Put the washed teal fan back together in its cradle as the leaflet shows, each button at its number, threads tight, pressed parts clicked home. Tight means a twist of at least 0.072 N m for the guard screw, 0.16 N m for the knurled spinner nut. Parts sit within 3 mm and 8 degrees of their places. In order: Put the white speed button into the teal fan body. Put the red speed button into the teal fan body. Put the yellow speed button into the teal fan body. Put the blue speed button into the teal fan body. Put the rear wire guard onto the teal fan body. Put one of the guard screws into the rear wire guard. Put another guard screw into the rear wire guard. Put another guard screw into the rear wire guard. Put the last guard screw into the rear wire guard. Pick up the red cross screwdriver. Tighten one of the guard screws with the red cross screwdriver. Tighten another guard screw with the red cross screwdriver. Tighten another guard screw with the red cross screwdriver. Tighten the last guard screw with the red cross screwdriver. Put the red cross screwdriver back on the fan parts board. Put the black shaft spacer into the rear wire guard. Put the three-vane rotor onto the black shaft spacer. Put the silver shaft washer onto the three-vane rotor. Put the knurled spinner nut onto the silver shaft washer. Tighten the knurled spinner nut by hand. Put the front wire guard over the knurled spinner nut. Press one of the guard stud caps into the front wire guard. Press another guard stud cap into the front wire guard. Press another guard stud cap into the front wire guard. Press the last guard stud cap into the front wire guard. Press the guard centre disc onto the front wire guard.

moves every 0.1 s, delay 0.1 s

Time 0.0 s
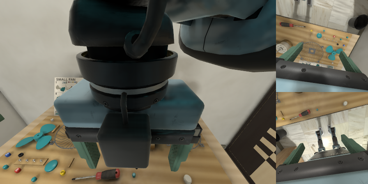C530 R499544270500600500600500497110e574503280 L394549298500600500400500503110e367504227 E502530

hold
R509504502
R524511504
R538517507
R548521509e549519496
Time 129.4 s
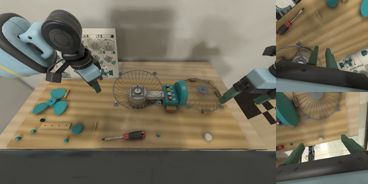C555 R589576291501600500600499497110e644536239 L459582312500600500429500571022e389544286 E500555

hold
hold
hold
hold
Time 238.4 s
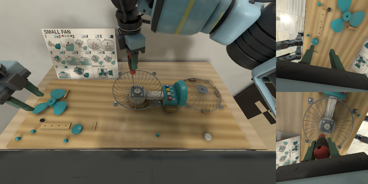C555 R496567330501600501551500414032e565524299 L413575294500600500502500600046e358543245 E500555

R499500500500441500500
R499500500500441500500
R499500500501441500500
R499500500501441500500
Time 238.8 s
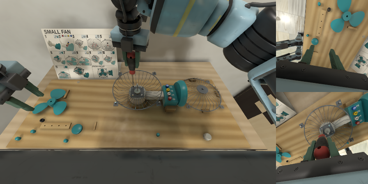C555 R496567330500600501599500484032e565526299 L413575294500600500502500600046e358543245 E500555

R499500500500442499500
R499500500500446499500
R499503500500465500500
R500505500
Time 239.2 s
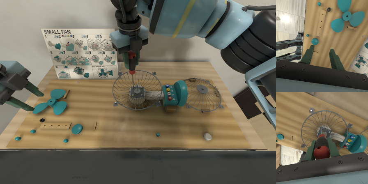C555 R496567330500600501584500555032e565528299 L413575294500600500502500600046e358543245 E500555

R500504500500498500500
hold
hold
R501502500500524500500
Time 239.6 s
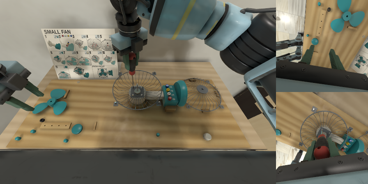C555 R496569330500600501577500564032e565529299 L413575294500600500502500600046e358543245 E500555

R501502500500548500500
R501502500500558500500
R501502500500560500500
R501502500500560500500e502495499
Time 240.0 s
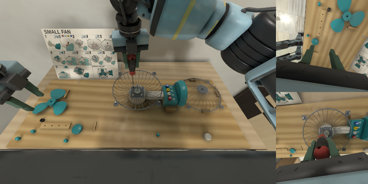C555 R496569330500600501600500503032e565528299 L413575294500600500502500600046e358543245 E500555

R502503500499559500500
R502503500499559500500
R501503500499559500500
R501503499499559500500
